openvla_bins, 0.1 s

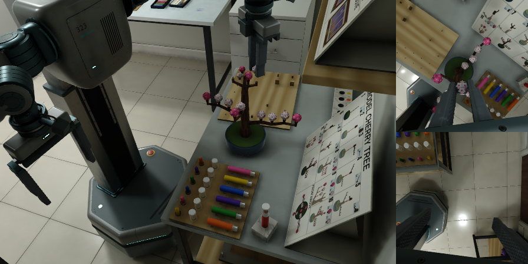R -306 106 766, 11 70 71, -55 63 -54, 128. L 167 -179 924, 10 68 72, 40 64 -66, 25. Camera 868, -11 -70 -71

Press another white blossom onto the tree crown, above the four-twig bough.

128 128 128 128 128 128 255 128 129 130 128 128 128 0
